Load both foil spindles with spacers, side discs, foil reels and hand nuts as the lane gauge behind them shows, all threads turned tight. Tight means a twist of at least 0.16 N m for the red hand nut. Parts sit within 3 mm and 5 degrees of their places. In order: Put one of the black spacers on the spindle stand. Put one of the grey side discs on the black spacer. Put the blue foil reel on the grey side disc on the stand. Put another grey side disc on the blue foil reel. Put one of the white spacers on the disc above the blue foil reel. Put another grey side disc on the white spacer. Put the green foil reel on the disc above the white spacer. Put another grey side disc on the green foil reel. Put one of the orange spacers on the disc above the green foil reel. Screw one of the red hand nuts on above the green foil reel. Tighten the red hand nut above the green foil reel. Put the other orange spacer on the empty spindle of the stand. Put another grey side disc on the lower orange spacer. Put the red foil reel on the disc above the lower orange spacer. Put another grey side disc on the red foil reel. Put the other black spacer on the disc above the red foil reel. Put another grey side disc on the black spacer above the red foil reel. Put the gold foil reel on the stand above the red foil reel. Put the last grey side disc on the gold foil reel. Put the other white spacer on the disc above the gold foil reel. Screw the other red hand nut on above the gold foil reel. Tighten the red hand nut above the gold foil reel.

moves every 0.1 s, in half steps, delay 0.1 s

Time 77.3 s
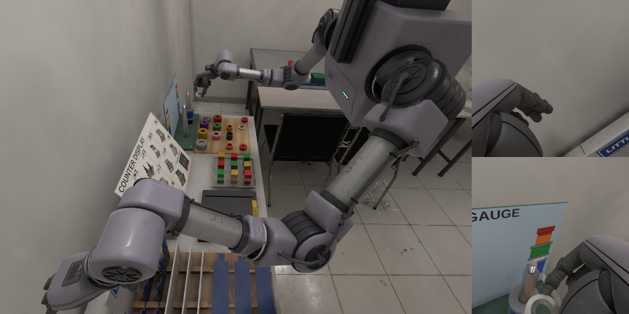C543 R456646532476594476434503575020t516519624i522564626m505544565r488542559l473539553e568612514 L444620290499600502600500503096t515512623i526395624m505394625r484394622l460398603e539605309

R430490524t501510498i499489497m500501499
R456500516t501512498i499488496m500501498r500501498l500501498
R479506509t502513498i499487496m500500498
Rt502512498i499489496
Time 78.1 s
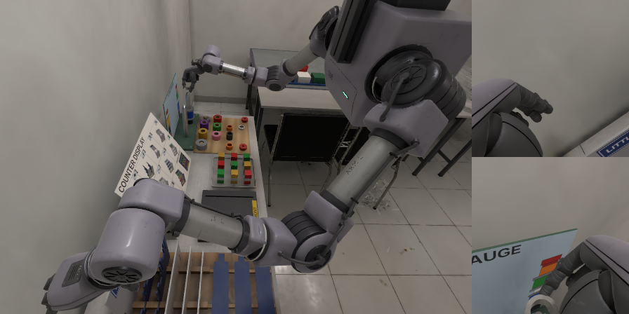C543 R442644536476594476434502575020t515519624i522563626m505545564r488543557l472540552e549611507 L444620290499600502600500503096t515512623i526395624m505394625r484394622l460398603e539605309

R500506500r500499502l500499501
R500518500
R499534502
R497548501
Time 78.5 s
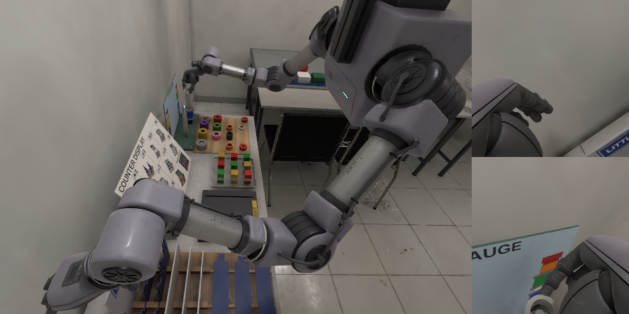C543 R442647536476594476434502575020t516518624i522563626m505545565r488542558l473539553e549611507 L443620290499600502600500503096t515512623i526395624m505394625r484394622l460398603e539605309

R497560501
R498570499
R499572502
R498568499t501508499
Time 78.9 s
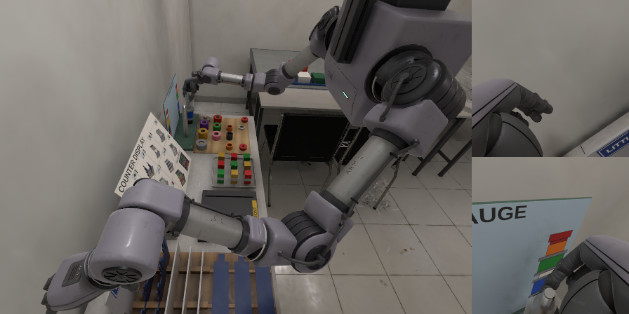C543 R442660537476594476434503575020t516518624i522563626m505545565r488542559l473539553e548613503 L443620290499600502600500503096t515512623i526395624m505394625r484394622l460398603e539605309

R498552499t501510499i499491497r500500499
R500538500t501508499i499492498m500500499l500500499
R502518501i499493498
R500508500
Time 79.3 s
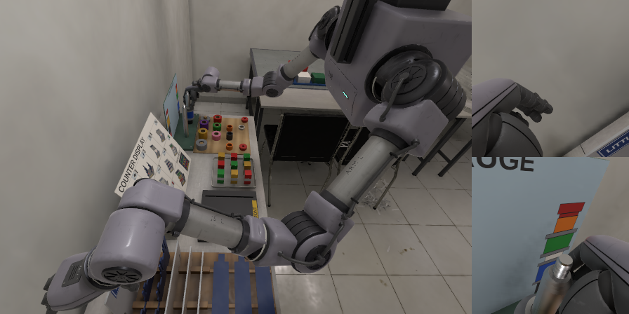C543 R442670537476594476434502575020t515518624i522563626m505545565r488542558l473539552e545614499 L443620290499600502600500503096t515512623i526395624m505394625r484394622l460398603e539605309

R500502500m500500501l500500501
Ri499492498r500500501
Rt501510499i499491498r500501500
Rt501505500i500495499m500500499r500501500l500500499
R502500501t500499500i500500499m500500499r500500499l500500499
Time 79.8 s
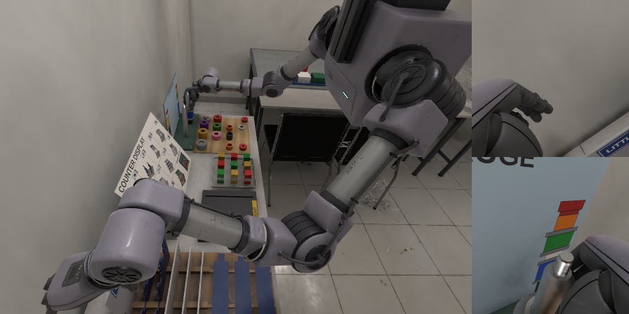C543 R442670537476594476434502575020t515518624i522563626m505545566r488542558l473539553e545614499 L443620290499600502600500503096t515512623i526395624m505394625r484394622l460398603e539605309

R508498507i500501500r500499500
R517496515i500501500
R534502525500502500500t500499500i500501500
R556516535500506500500i500501500
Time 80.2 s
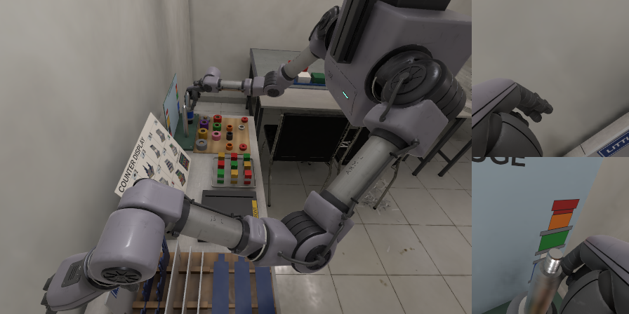C543 R444670539476594476435502576023t515517625i522565626m505545565r488542558l473539552e547614500 L443620290499600502600500503096t515512623i526395624m505394625r484394622l460398603e539605309

R568538535500506500500t500496500i501508500m500499504r500499504l500499503
R566560529500506500500t500494500i501512500m500499507r500499505l500499505
R558574520499506502500t499491500i501514500m500499507r500499506
R553578517499506502500t500490500i501512500m500500505r500500504l500499504
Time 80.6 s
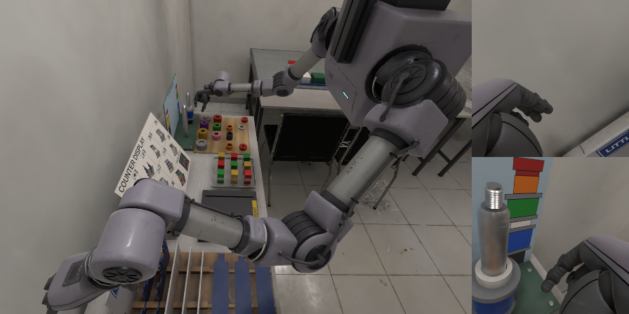C543 R457679545475594477438502578031t515512625i523574626m505543570r489540562l473538556e557616505 L444620290500600502600500503096t515512623i526395624m505394625r484394622l460398603e539605309

R541566512500504500500t500489500i501511500m500500503r500500503
R524548507t500492500i501509500l500500502
R508530502t500496500
Rt500500499
